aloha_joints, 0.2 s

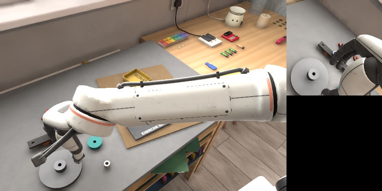R joints -54 13 94 -46 54 41, 500 470 87, 0 0 -100, 97 26 0, 67, tips 21 22 176, 34 111 178, 9 110 178, -14 57 94, -30 55 84. Torso joints 291. Base. Camera 125 488 641, 59 -40 -70, -50 -86 7
[-0.942, 0.235, 1.647, -0.811, 0.950, 0.723, 0.49, 0.021, 0.022, 0.176, 0.034, 0.111, 0.178, 0.009, 0.110, 0.178, -0.014, 0.057, 0.094, -0.030, 0.055, 0.084, 0.291, 0.000, 0.000, 0.000]

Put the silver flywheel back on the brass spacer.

[-0.989, 0.300, 1.599, -0.865, 0.970, 0.828, 0.49, 0.022, 0.023, 0.176, 0.034, 0.111, 0.178, 0.009, 0.111, 0.178, -0.014, 0.057, 0.094, -0.029, 0.055, 0.084, 0.291, 0.000, 0.000, 0.000]
